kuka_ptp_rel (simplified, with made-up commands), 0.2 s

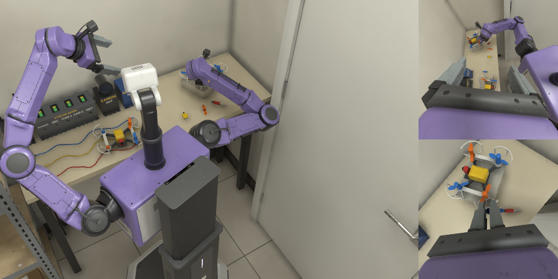R joints 128 113 82 140 7 140 14, 344 -509 137, 36 -52 -78, -82 -58 0, 13. L joints 146 24 98 74 130 93 -74, 306 -62 512, -6 -78 -63, -86 36 -37, 94. Torso joints 628. Base. Camera -637 470 1318, 46 -48 -75, -71 -71 2

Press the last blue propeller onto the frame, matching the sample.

R: PTP_REL {A1 3.56, A2 -4.51, A3 -4.33, A4 1.72, A5 5.77, A6 -4.28, A7 3.01}
R: GRIP(0.0)
